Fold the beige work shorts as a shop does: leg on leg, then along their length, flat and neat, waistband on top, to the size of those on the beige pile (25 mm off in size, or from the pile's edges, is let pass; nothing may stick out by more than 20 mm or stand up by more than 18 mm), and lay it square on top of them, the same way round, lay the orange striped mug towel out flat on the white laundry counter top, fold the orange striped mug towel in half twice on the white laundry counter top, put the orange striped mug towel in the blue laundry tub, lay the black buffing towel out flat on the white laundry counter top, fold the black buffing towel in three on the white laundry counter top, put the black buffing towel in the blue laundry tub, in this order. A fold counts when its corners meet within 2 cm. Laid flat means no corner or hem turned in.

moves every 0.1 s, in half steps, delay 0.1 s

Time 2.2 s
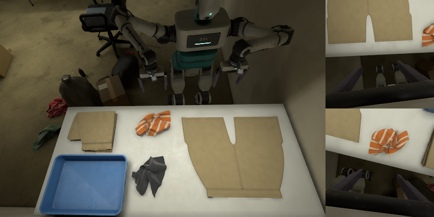C562 R474716402500600500400500491128e434635463 L580705399500600500400500491128e644653434

hold
B504500498
B513500494
B526500489
B539499484
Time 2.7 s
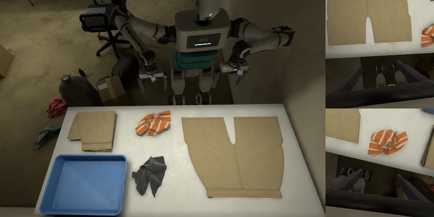C562 R473716399500600500400500493128e434635462 L579704395500600500400500492128e643653431

B550499480
B557499477
B560499476
B561499475
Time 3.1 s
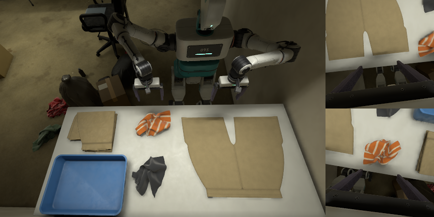C562 R468716381500600500400500499128e432635448 L573705370500600500400500499128e640653405

R498500501 B558499476
B553499478
B546499481
B536499485
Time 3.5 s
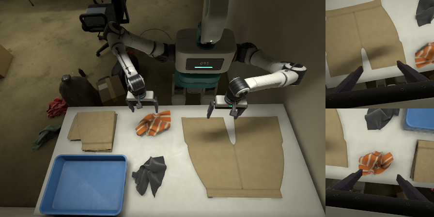C562 R460716362500600500400500506128e430635431 L564705343500600500400500506128e634653373

B523499490
R501498502 B510500495
hold
hold
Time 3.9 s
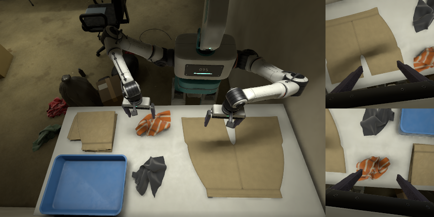C562 R457716355500600500400500509128e428635424 L561705334500600500400500509128e630653358

hold
hold
hold
hold
B500500503
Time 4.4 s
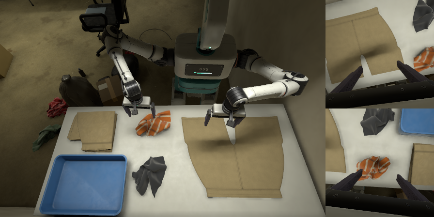C562 R457716356500600500400500509128e428635424 L561705335500600500400500508128e630653359

B500500512
B500500528
R502500499 B500500543
R503500498 L503500500 B500500555
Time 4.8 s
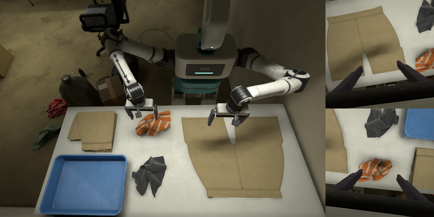C562 R463716351500600500400500503128e429635419 L567705336500600500400500503128e634653362

L503500500 B500500563
B500500567
B500500566
B500500561
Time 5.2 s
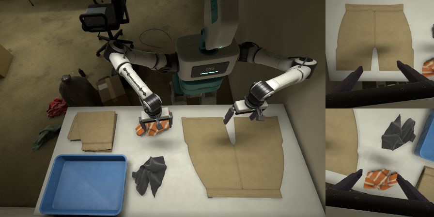C562 R483716336500600500401500483128e437635397 L588705342500600500401500483128e648653380

R500500500 B500500552
B500500539
B500500523
R498500501 L497500500
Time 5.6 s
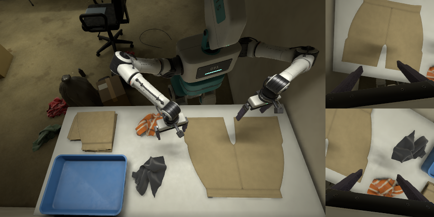C562 R500716327500600500405500469128e446634379 L603705348500600500405500469128e657653397

R496500501 B500500501
B500500501
B500500504
B500500506
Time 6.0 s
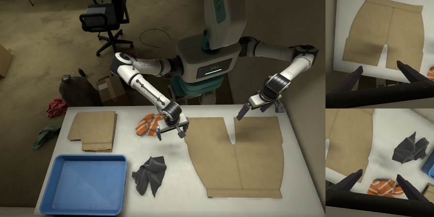C562 R500716327500600500405500468128e446635378 L603705349500600500405500468128e658653399

B500500507
B500500508
B500500510
B500500511
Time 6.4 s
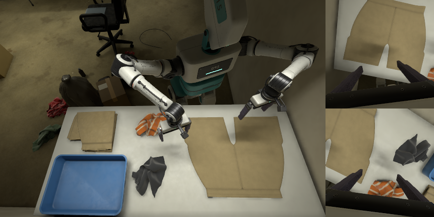C562 R503716326500600500406500466128e448635376 L606705350500600500406500466128e658653401

B500500512
B500500513
B500500514
B500500515
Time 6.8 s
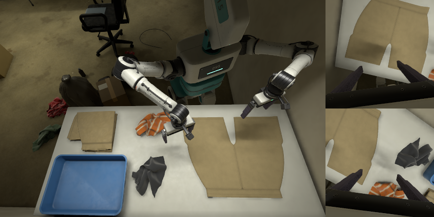C562 R508716324500600500407500463128e451635372 L609705353500600500407500462128e660653405

B500500516
B500500516
B500500516
B500500517
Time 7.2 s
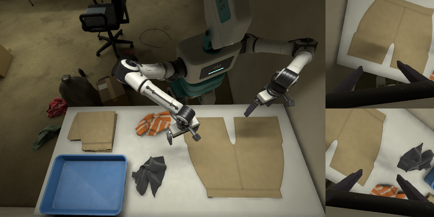C562 R513716322500600500409500458128e454635367 L614705356500600500409500458128e662653410

B500500517
B500500517
B500500517
B500500517
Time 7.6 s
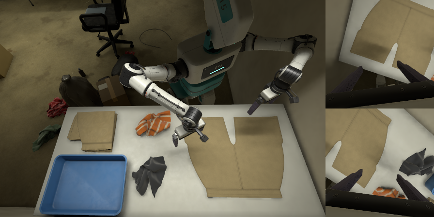C562 R520716321500600500412500453128e458635363 L618705359500600500412500453128e663653416

B500500517
B500500517
B500500516
B500500515
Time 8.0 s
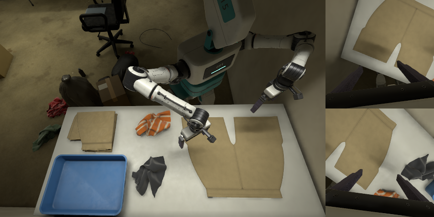C562 R527716319500600500414500449128e463635358 L623705363500600500414500448128e665653423

B500500514
B500500513
B500500512
B500500511
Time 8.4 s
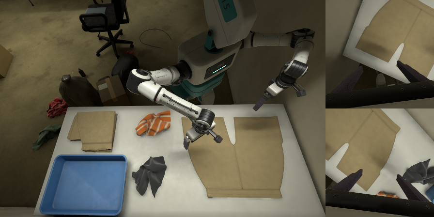C562 R532716318500600500416500445128e467635354 L626705366500600500417500445128e666653428

B500500510
B500500509
B500500507
B500500506
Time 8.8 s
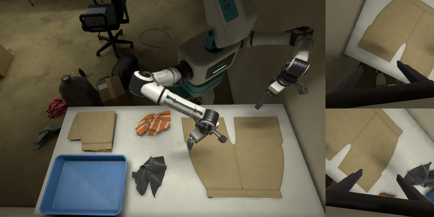C562 R536716318500600500418500443128e470635352 L629705369500600500418500442128e666653431

B500500505
hold
B500500501
hold
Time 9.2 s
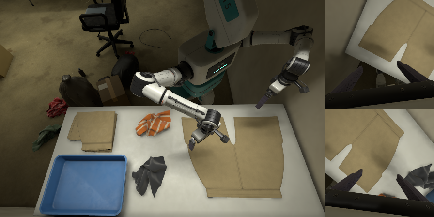C562 R537716318500600500419500442128e471635351 L629705370500600500419500441128e666653433

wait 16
L491508484497506500494
L482516466496512498483
L472526446493518498500
L464532432490522497472
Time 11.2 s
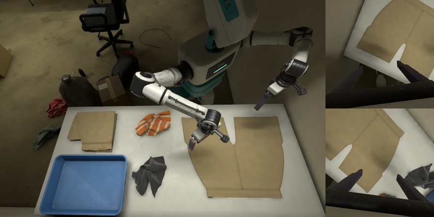C562 R537716318500600500419500442128e471635351 L628706366501600498416500445128e665654430

L462534426488524497500
L462534426486524495488
L462534426486524495500
L459536426488526497489
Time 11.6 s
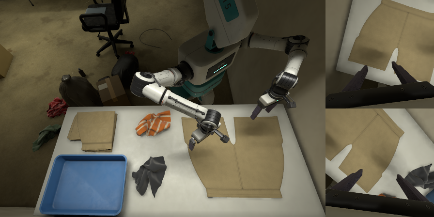C562 R537716318500600500419500442128e471635351 L619714350502600490408498461088e658658419

L459534426488526497500
L461534424488524497489
L461534424488524497500
L462532429486524495494
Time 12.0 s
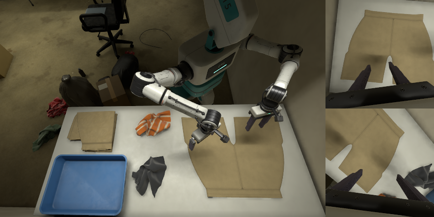C562 R537716318500600500419500442128e471635351 L610722334502598482402498479066e649663409

L469526441489520496500
L478518457492514499500
L489510478494508499500
hold
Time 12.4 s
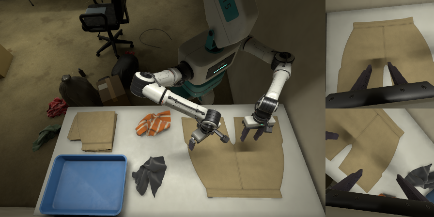C562 R537716318500600500419500442128e471635351 L603728321501597475400500494060e641667403

hold
L502498499
hold
hold
L500500500 B500500503
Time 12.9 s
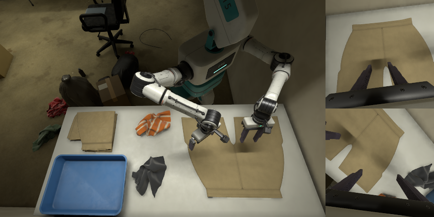C562 R537716318500600500419500442128e471635351 L603728321501597474400500496060e640667402

B500500507
B500500508
hold
hold
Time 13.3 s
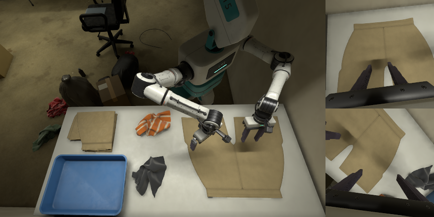C562 R539716318500600500420500440128e472635349 L605728321502597474400500494060e641667404

hold
hold
hold
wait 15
R500506500 L500506500
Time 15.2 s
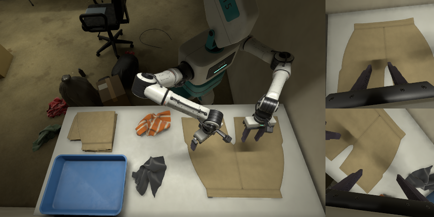C562 R539716318500600500420500440128e473635349 L605728321502597474400500494060e641667404

R500520500e500518500 L500520500e500518500
R500536500e500536500 L500536500e500536500
R500542500e500544500 L500542500e500542500
R500536500e498540501 L500536500e500540500
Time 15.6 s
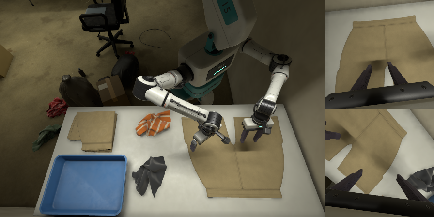C562 R539722318500600500420500440128e473639349 L605734322502597474400500494060e641672404

R500524500e500528503 L500524500e500528500
hold
R500502500 L500500500
L500506500
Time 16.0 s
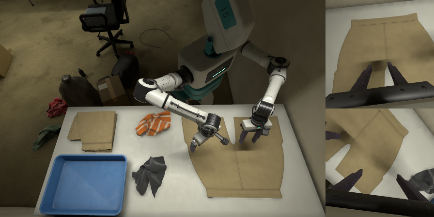C562 R539725318500600500420500440128e472644349 L605737322502597474400500494060e641676404

hold
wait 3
B500500504
B500500508
B500500509
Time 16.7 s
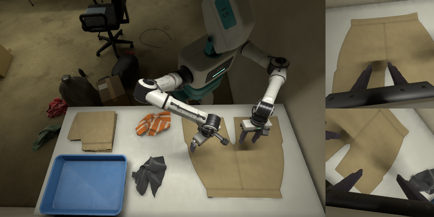C562 R540725318500600500420500440128e473644349 L605737322502597474400500493060e641677404

B500500506
hold
hold
B500500498
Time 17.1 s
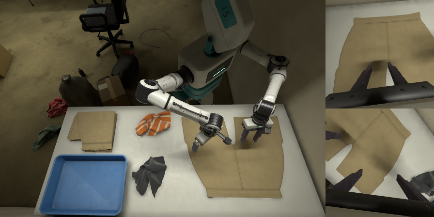C562 R542725318500600500421500438128e475644347 L607737323502597474400500492060e642677406

B500500492
B501500488
hold
B500500498
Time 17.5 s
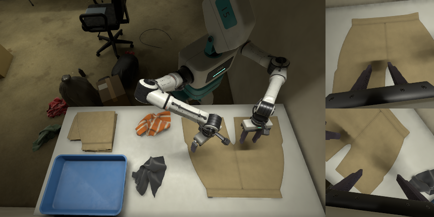C562 R540725318500600500420500440128e473644349 L606737322502597474400500493060e641677404

hold
hold
hold
hold
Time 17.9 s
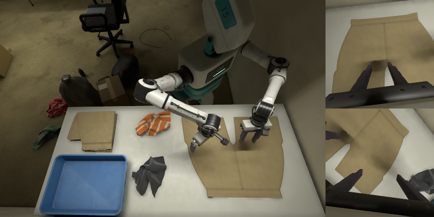C562 R539725318500600500420500440128e473644349 L605737322502597474400500494060e641677404

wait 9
R500492500500500500500e500492500 L500492500500500500500e500492500
R500476500e500476500 L500476500e500476500
R500464500e500464500 L500464500e500464500
R500462500e500460500 L500462500e500462500
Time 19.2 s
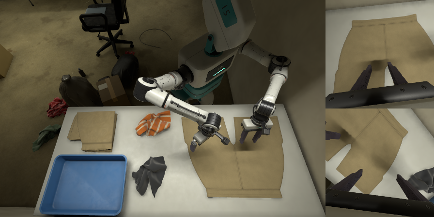C562 R539722318500600500420500440128e473641349 L605734322502597474400500494060e641674404

R500472500e500468500 L500472500e500470500
R500486500e500484500 L500486500
hold
hold
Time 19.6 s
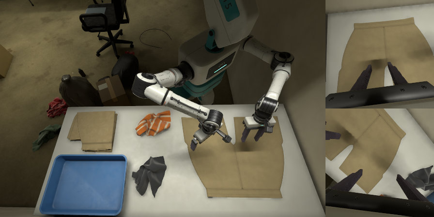C562 R539717318500600500420500440128e473635349 L605729322502597474400500494060e641668404

hold
hold
B496500500
B484500500
B470500500
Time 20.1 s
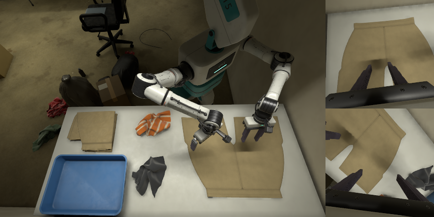C562 R539717318500600500420500440128e472635350 L605729322502597474400500494060e641668404

B461500500
B463500500
B475500500
B491500503
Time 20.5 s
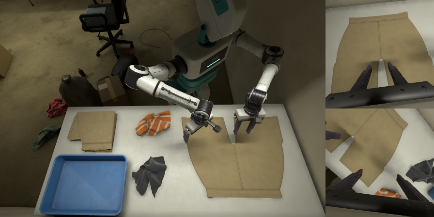C562 R530716330500600500420500440128e463635361 L595728334502597474400500494060e632668416

B501500512
B503500525
R503500500 B501500540
L500498503 B500500552
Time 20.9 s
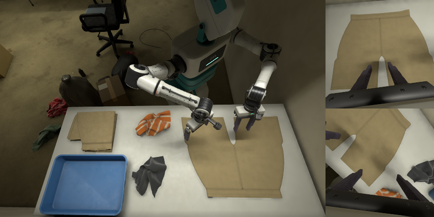C562 R532717331500600500421500438128e466635360 L597729337503597474400500491060e632668422

L502500503 B500500562
R503500500 B500500568
B499500570
B499500568
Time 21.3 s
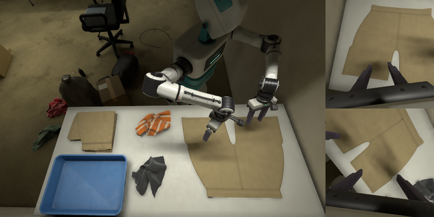C562 R558717333500600500435500424128e486635349 L621729351507597475404500472060e638668440

B500500564
B500500557
B500500546
R497500500 B500500533
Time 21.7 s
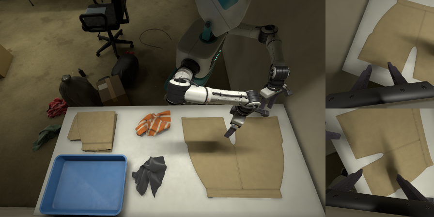C562 R582717339500600500451500413128e508635341 L640729370512597477411500454060e640668460

L499500498 B500500518
B504500505
R498500497 L498500497 B515500499
B530500499
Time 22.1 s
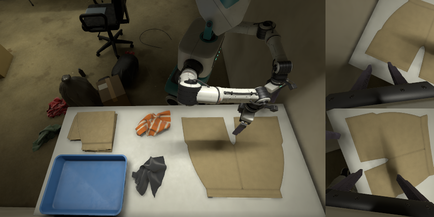C562 R590717342500600500457500410128e516635339 L646729376514597478415500448060e640668466

B539500500
B538500501
B525500500
hold
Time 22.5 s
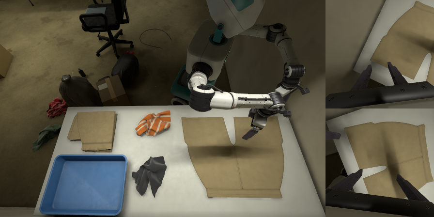C562 R603717335500600500457500410128e529635332 L660729369513597478415500448060e653668459

hold
R497498502
hold
hold
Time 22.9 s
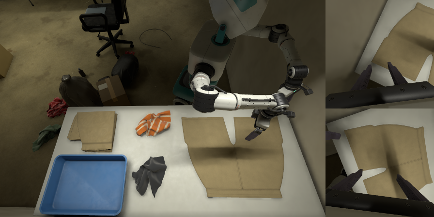C562 R604717335500600500457500410128e531635331 L660728369514597478414500448060e655668458

hold
hold
hold
hold
R499500498
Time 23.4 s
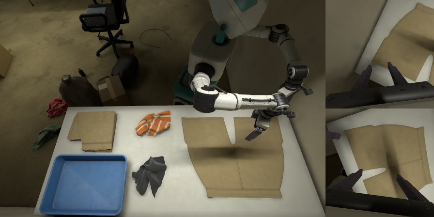C562 R605717335500600500457500410128e531635331 L661729368514597478415500448060e655668458

R500498493499502498500
R501494484499506496500
R499490476498510494500
R496488468500512493500
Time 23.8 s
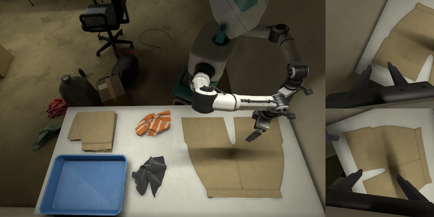C562 R605716332502600499454500411128e530636331 L661729368514597478415500448060e655668458

R494488459498516491500e472508499
R493486450497520490500e466510501
R491484444498522487500e462516499
R487484440499524486500
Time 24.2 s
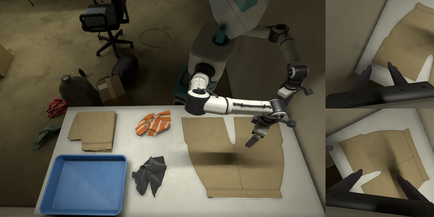C562 R603713322509600497443503418128e523638330 L661729369514597478415500448060e655668458

R484486435499526486500
R481490434499526486500
R481494432501528484500
R479500431502530483500
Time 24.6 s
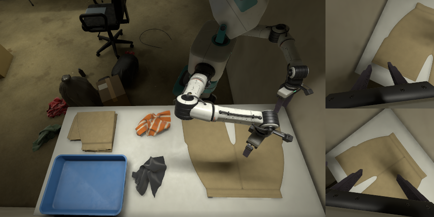C562 R599710308521598495429511431128e514645329 L661729368514597478415500448060e655668458

R479506431502530483500
R481512434505528484500e467550492
R485520439506528485500e474556489
R491526444506526485500e482562486
